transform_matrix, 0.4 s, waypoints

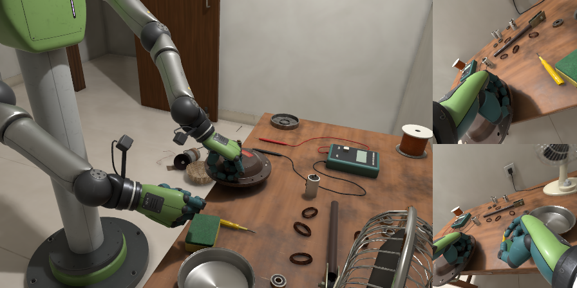R 731 -152 821, 8 86 -50, 100 -7 3, 5, tips 18 33 107, 18 61 108, 6 44 74, -10 40 66, -22 39 59. L 719 17 764, 9 3 -100, -94 -32 -9, 0, tips 18 -35 106, 19 -54 108, 7 -43 69, -10 -41 62, -22 -40 56. Camera 1103 -649 1318, -47 73 -50, 84 54 1
right matrix: 0.011 0.997 0.077 0.731 0.506 -0.072 0.860 -0.152 0.863 0.029 -0.505 0.821; gripper: 0.005; thumb: 0.018 0.033 0.107; index: 0.018 0.061 0.108; middle: 0.006 0.044 0.074; ring: -0.010 0.040 0.066; little: -0.022 0.039 0.059
left matrix: 0.324 -0.942 0.087 0.719 -0.946 -0.323 0.032 0.017 -0.002 -0.093 -0.996 0.764; gripper: 0.000; thumb: 0.018 -0.035 0.106; index: 0.019 -0.054 0.108; middle: 0.007 -0.043 0.069; ring: -0.010 -0.041 0.062; little: -0.022 -0.040 0.056

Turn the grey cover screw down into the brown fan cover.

right matrix: 0.008 0.997 0.076 0.731 0.507 -0.070 0.859 -0.153 0.862 0.032 -0.506 0.821; thumb: 0.018 0.032 0.107
left matrix: -0.240 -0.967 0.090 0.720 -0.971 0.239 -0.017 0.016 -0.005 -0.092 -0.996 0.764; thumb: 0.018 -0.044 0.102; index: 0.020 -0.045 0.103; middle: 0.007 -0.044 0.066; ring: -0.010 -0.042 0.058; little: -0.021 -0.041 0.053
